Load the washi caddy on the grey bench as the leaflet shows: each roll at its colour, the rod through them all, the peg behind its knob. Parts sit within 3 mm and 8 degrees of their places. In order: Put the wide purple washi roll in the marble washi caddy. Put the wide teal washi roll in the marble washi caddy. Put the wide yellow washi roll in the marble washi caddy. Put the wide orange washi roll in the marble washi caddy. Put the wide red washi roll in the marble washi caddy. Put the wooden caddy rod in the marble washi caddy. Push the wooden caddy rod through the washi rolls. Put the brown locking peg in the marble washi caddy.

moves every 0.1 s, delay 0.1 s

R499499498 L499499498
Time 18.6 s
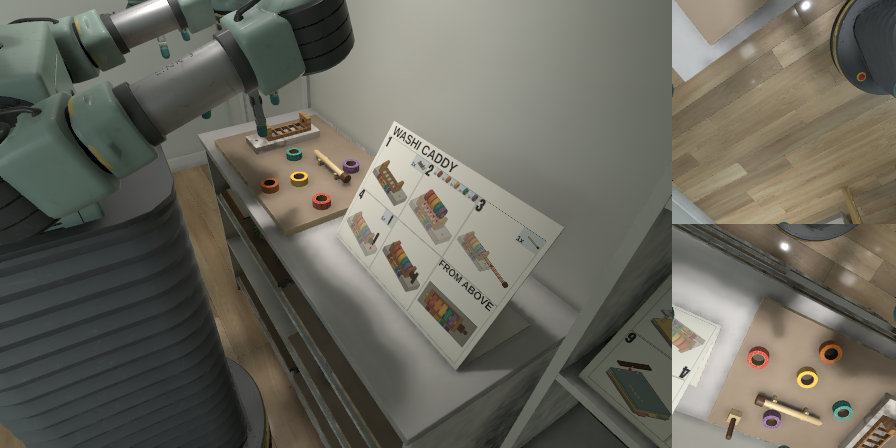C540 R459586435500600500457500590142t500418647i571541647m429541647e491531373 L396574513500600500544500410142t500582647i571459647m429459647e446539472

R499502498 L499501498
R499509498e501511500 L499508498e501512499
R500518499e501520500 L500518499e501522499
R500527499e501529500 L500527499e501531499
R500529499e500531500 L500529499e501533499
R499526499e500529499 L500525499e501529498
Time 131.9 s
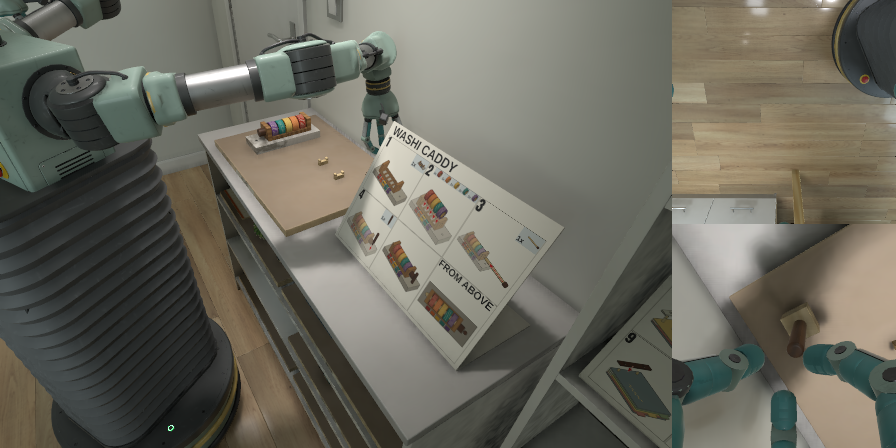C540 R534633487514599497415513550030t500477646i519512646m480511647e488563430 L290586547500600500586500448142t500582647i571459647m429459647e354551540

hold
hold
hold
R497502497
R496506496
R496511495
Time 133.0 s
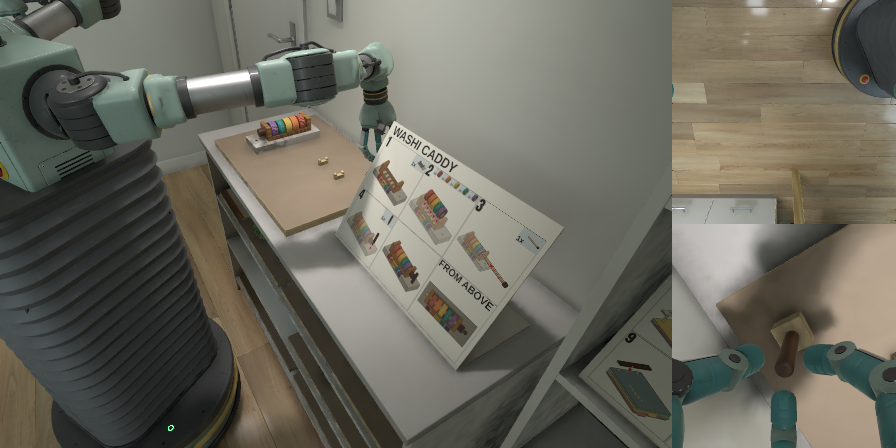C540 R533640486514599498415513550030t500477646i519512646m480511647e489567428 L290586547500600500586500448142t500582647i571459647m429459647e354551540

R498507500500500500500
hold
hold
R498499499t500503500i497498500m504498500
Rt500504500
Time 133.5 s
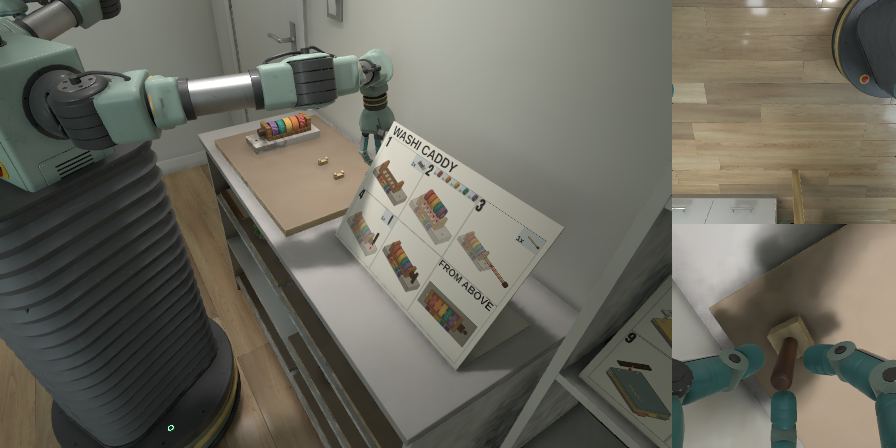C540 R533642486514599498415513550029t500477646i519511646m480511647e489568428 L290586547500600500586500448142t500582647i571459647m429459647e354551540

Ri496497500m505498500
Rt500504500i496498500m505497500
Rt500504500i496498500m504497500
Rt500504500i496498500m505497500
Rt500504500i496497500m505497500
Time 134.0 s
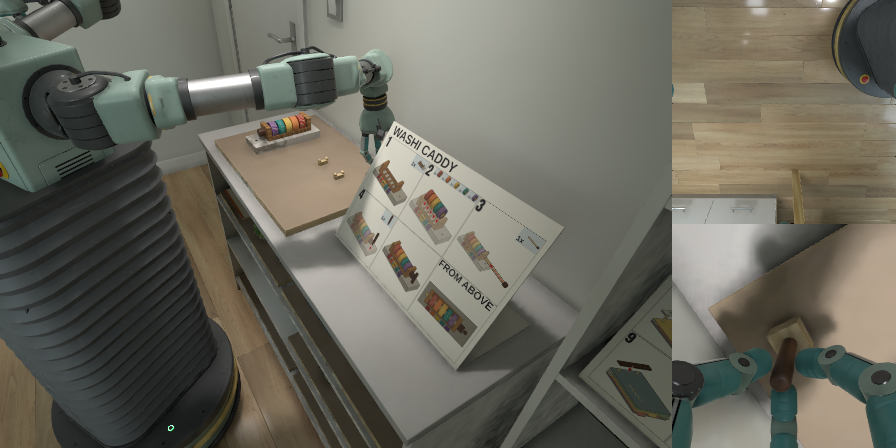C540 R533642486514599498415513550015t500484646i513508646m487507647e489568428 L290586547500600500586500448142t500582647i571459647m429459647e354551540

Rt500504500i496497500m505497500
Rt500502501i496497500m503498500
Rt500503498i494497497m506496496
Rt500508495i489494493m512493492
Rt500513492i484491489m517491488
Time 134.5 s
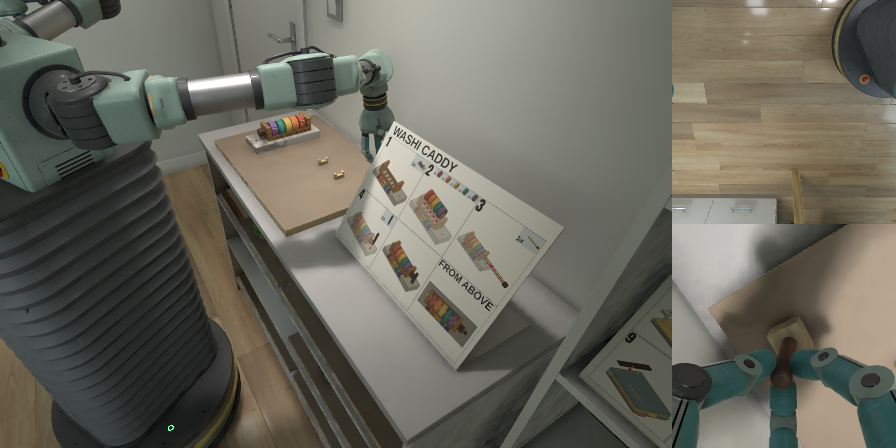C540 R533642486514599498415513550010t500486646i511506647m490505647e489568428 L290586547500600500586500448142t500582647i571459647m429459647e354551540

R499497500
R499489500t500512494m515492490
R498478500
R498463499i486492491
R498450499
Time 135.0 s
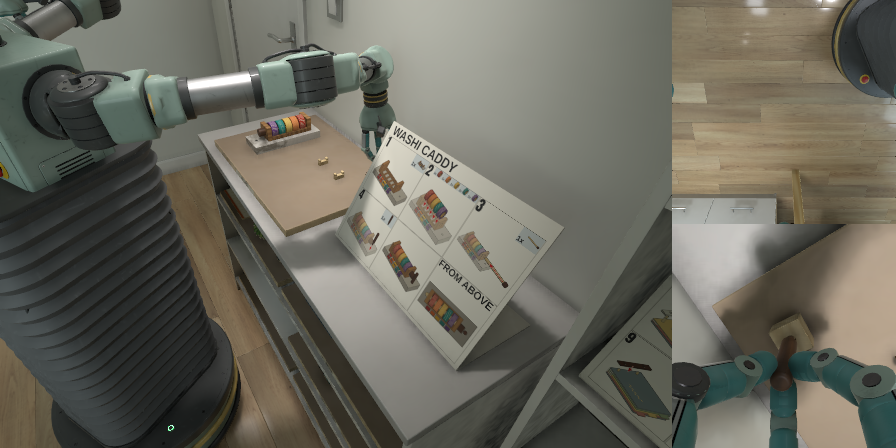C540 R533638487514599498415513550009t500486646i510506646m490505646e489566428 L290586547500600500586500448142t500582647i571459647m429459647e354551540

R497439500e495467504
R493432502
R482434507
R470440513
R456456520
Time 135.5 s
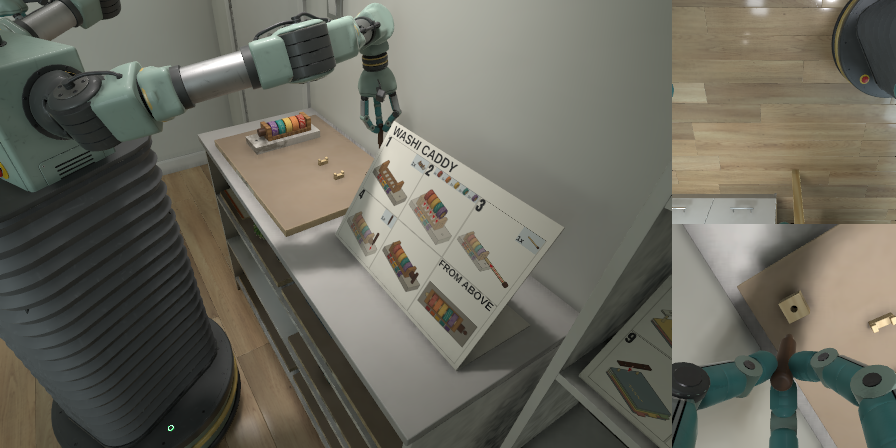C540 R529615489514599498415513550009t500486646i511506646m491505646e487552427 L290586547500600500586500448142t500582647i571459647m429459647e354551540

R445470526
R437484530
R434492532
R432497532
R432498533
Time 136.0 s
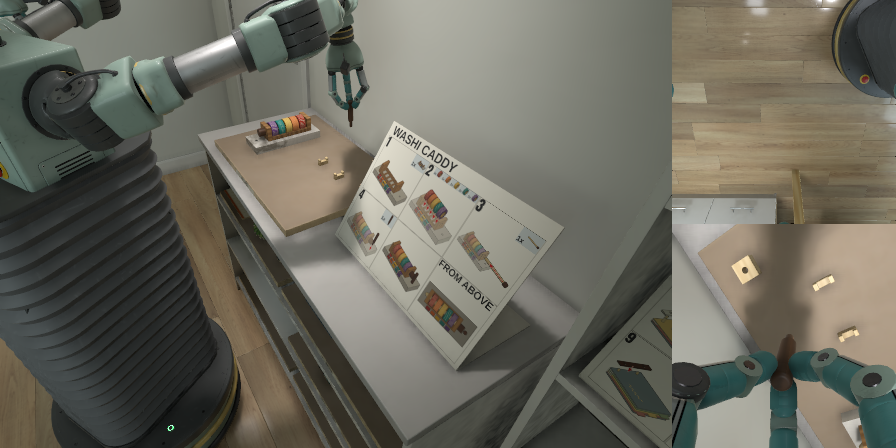C540 R507607501514599498415513550009t500486646i511506646m491505646e484546432 L290586547500600500586500448142t500582647i571459647m429459647e354551540

R432498532
R432498532
R432498532
R432499532
R432499532
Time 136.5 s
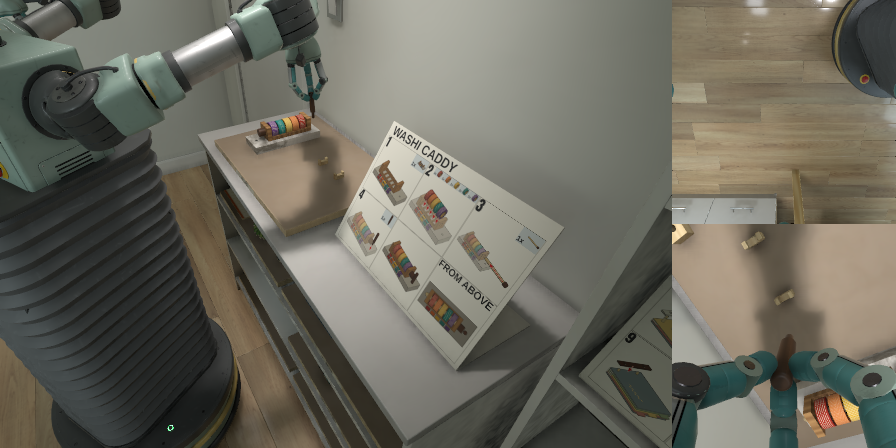C540 R482607515514599498415513550009t500486646i511506646m491505646e478544445 L290586547500600500586500448142t500582647i571459647m429459647e354551540

R433499532
R433499532
R433499532
R434505532i485491491m514491491
R437511530
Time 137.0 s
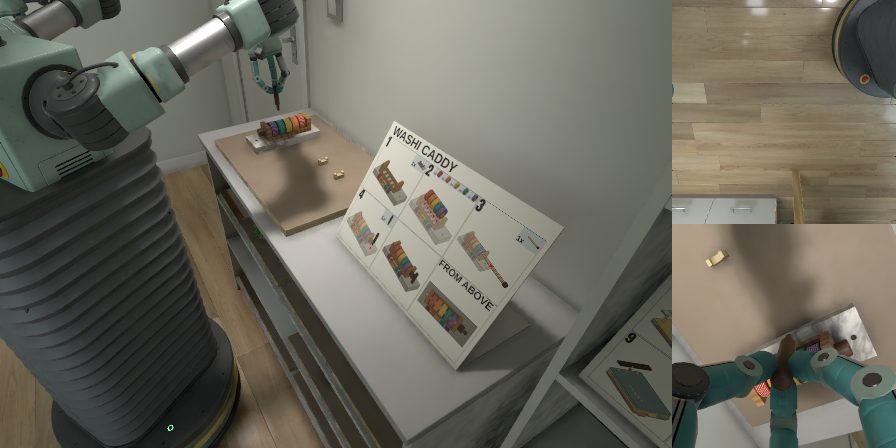C540 R457607528514599498415513550009t500486646i511506646m491505646e468544462 L290586547500600500586500448142t500582647i571459647m429459647e354551540

R449518524
R462522518
R475527511
R484529506
R490532503
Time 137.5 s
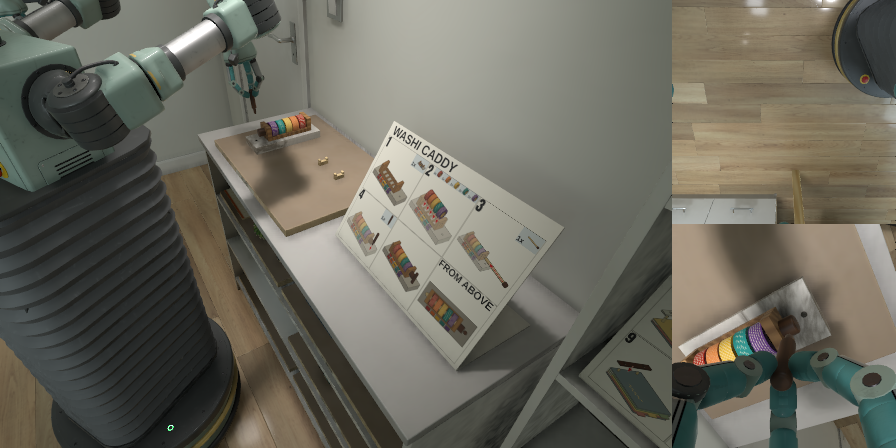C540 R442616537514599498415513550009t500486646i511506646m490505646e460550473 L290586548500600500586500448142t500582647i571459647m429459647e354551540

R494532501
R496533500
R498533499
R499531499e499519505
R500528499
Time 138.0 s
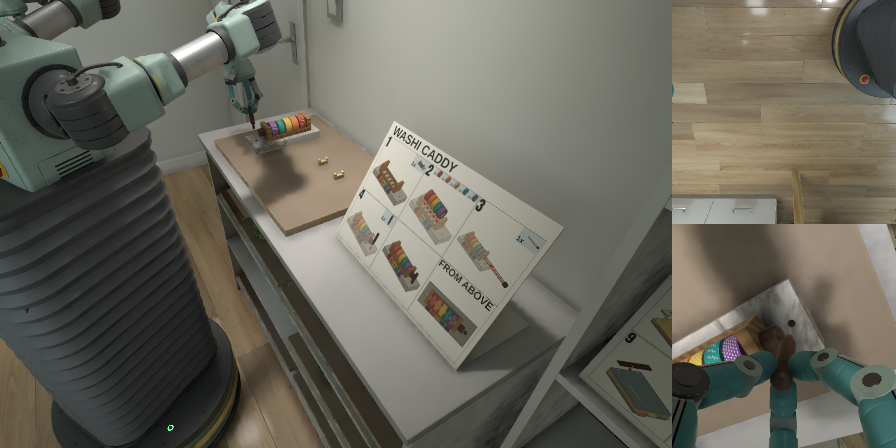C540 R440629537514599498415513550009t500486646i511506646m490505646e461558475 L290586547500600500586500448142t500582647i571459647m429459647e354551540

R500519498
hold
hold
hold
hold
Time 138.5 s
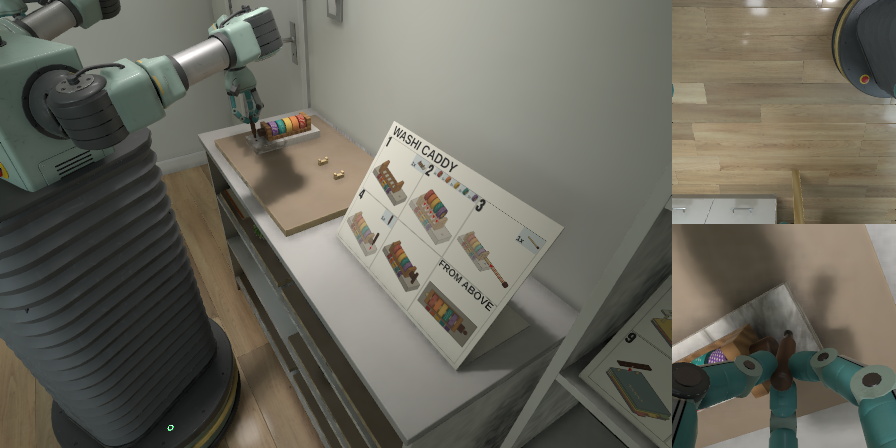C540 R440635537514599498415513550009t500486646i511506646m490505646e461560476 L290586547500600500586500448142t500582647i571459647m429459647e354551540

R500499499
hold
R501500499500500501500
R502501499499500503500
R504502499
R504504500499500503500
R503505501
R502506501500500502500
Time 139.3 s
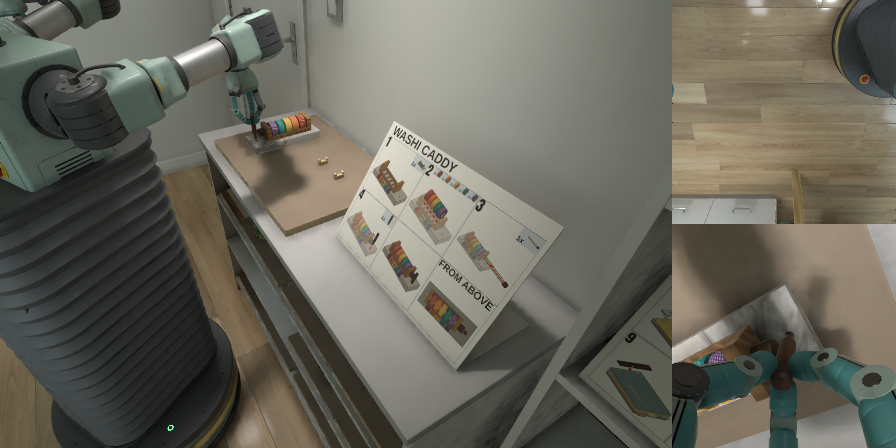C540 R441636538511599497414511550009t500486646i511506646m490505646e461562475 L290586547500600500586500448142t500582647i571459647m429459647e354551540

R501507501
R500508500
R500510499
R499510498
R500508498
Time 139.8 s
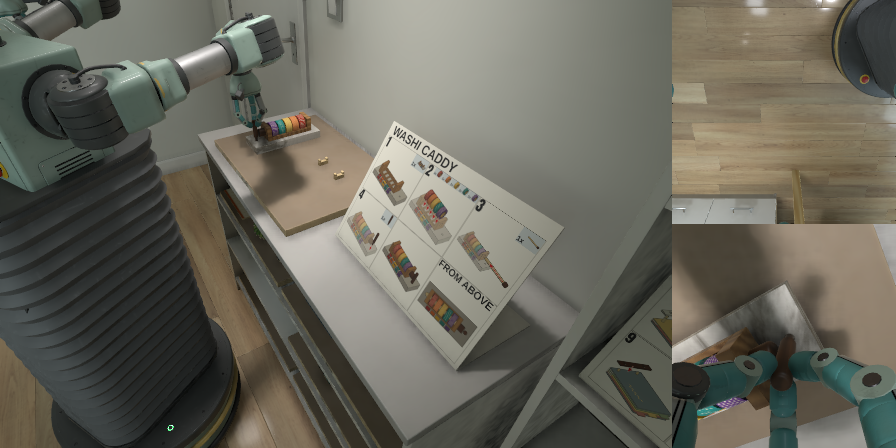C540 R442639538510599497414510550009t500486646i511506646m490505646e461565476 L290586547500600500586500448142t500582647i571459647m429459647e354551540

hold
hold
hold
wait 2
Ri486491490m513491492
R501499498
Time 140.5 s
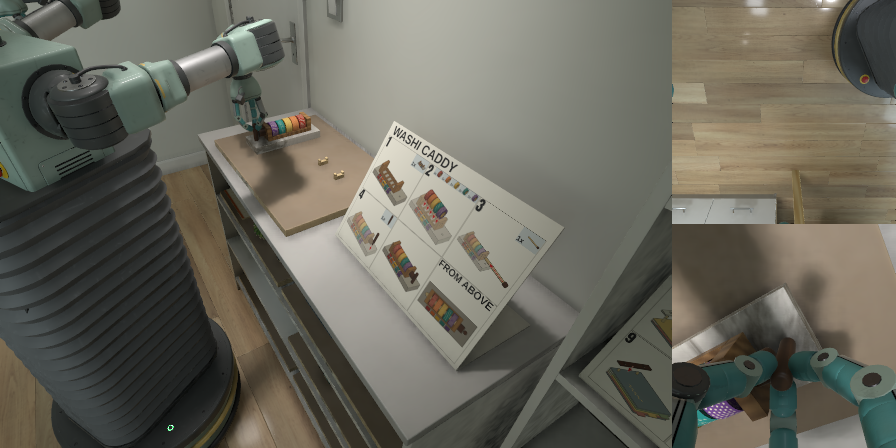C540 R442641538510599497414510550009t500486646i511506646m490505646e461566476 L290586547500600500586500448142t500582647i571459647m429459647e354551540

hold
hold
hold
Rt500509496i489493494m510493494
Rt500503498i496498498m504498498
Rt500499500i501500500m499500500
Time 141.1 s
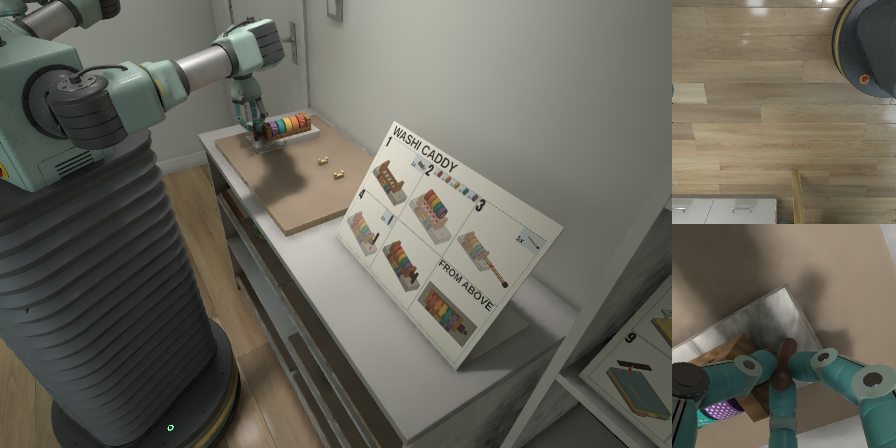C540 R442641538510599497414510550010t500485646i511506646m490505646e462566476 L290586547500600500586500448142t500582647i571459647m429459647e354551540

Rt500498500i502501500m498501500
Rt500497500i503501500m497502500
Rt500496500i503502500m497502500
Rt500494500i505503500m493504500
Rt500497500
Rm496503500
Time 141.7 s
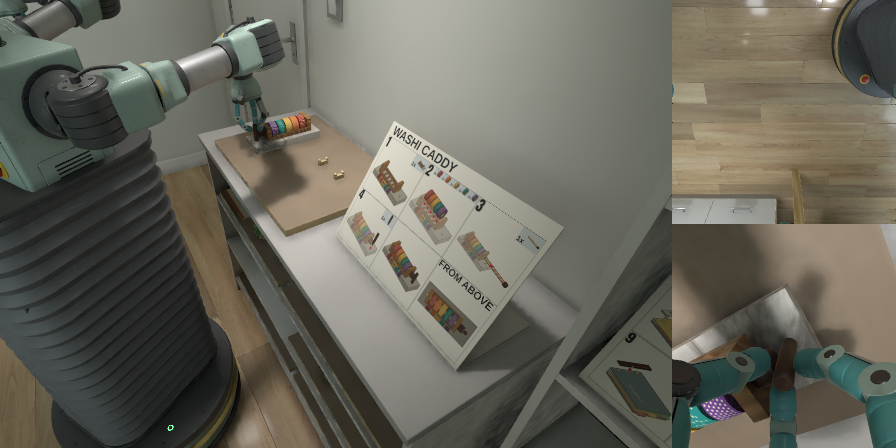C540 R442641538510599497414510550022t500479646i516509646m484508646e462566476 L290586547500600500586500448142t500582647i571459647m429459647e354551540

hold
R500497498t500495500i505503500m496503500
R500490498t500489500i510506500m491506500
R500479498
R501463496
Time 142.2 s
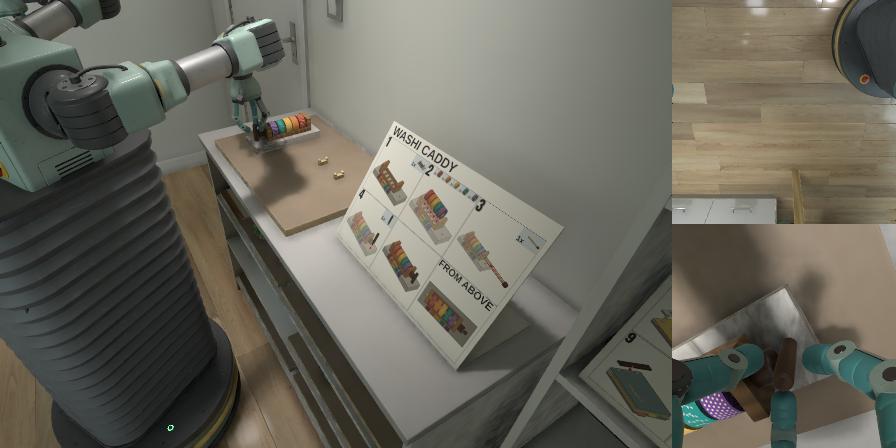C540 R442640538510599497414510550038t500472646i523513646m477513646e462564475 L290586547500600500586500448142t500582647i571459647m429459647e354551540

R501450492
R504443480
R506441468m499500500
R509445455
R510450448
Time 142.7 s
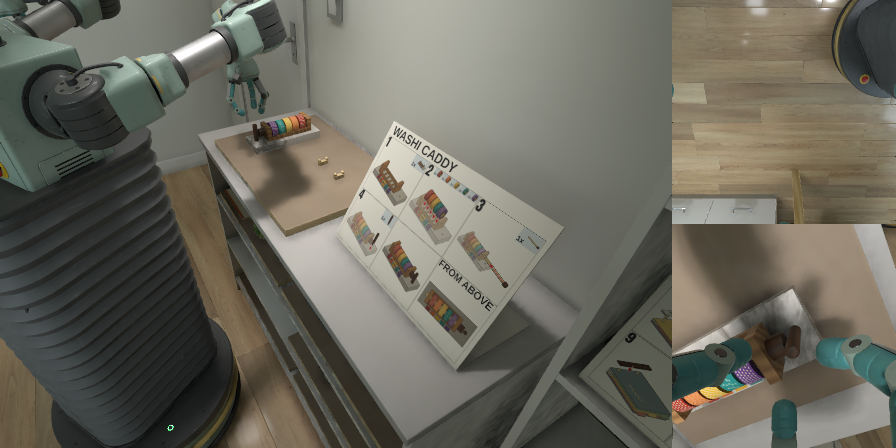C540 R443621532510599497414510550048t500468646i527516646m473516647e466551467 L290586548500600500586500448142t500582647i571459647m429459647e354551540

R510459449
R508468457
R505479471499500500500
hold
hold
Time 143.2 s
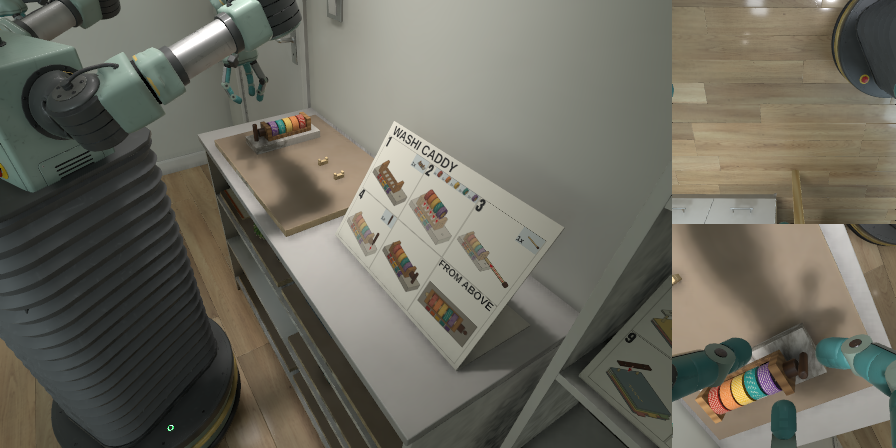C540 R446608516510600497414510550048t500468646i527516646m472516647e473543455 L290586547500600500586500448142t500582647i571459647m429459647e354551540

hold
hold
hold
hold
hold
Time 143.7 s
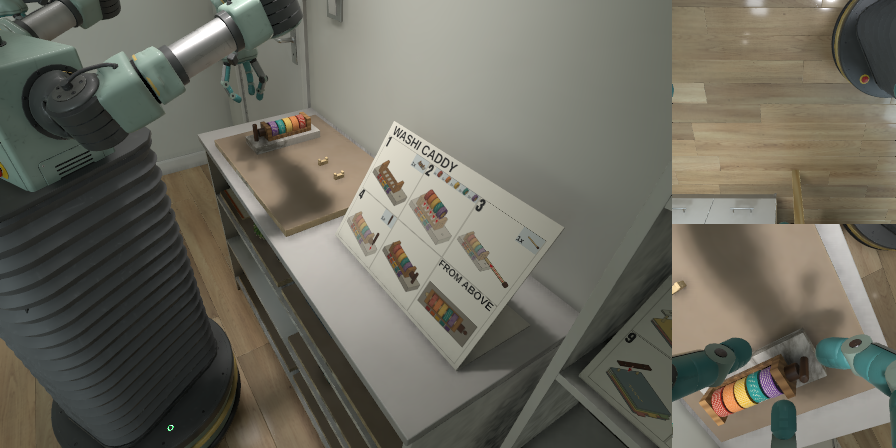C540 R446607515510599497414510550048t500468646i527516646m472516647e473543454 L290586547500600500586500448142t500582647i571459647m429459647e354551540

hold
hold
hold
hold
hold
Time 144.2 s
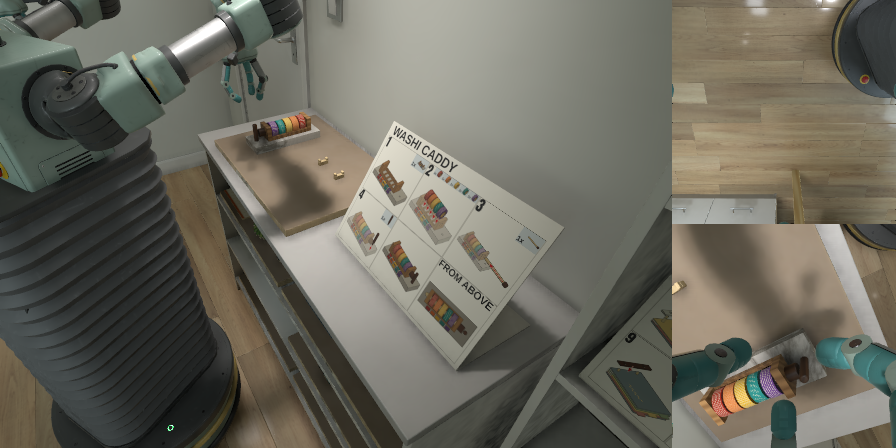C540 R446607515510599497414510550048t500468646i527516646m472516647e473543455 L290586547500600500586500448142t500582647i571459647m429459647e354551540

done
